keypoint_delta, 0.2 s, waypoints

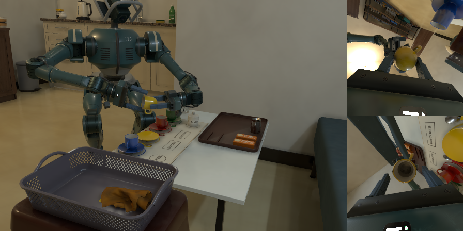R -125 341 1237, 95 30 -1, -28 90 35, 86. L -86 350 1240, -96 8 -26, 27 21 -94, 57. Base. Camera 543, 1 31 95, 100 -4 0

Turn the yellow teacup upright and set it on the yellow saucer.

R518504502489532513509468488 L500500500498498508502501493 B500500500
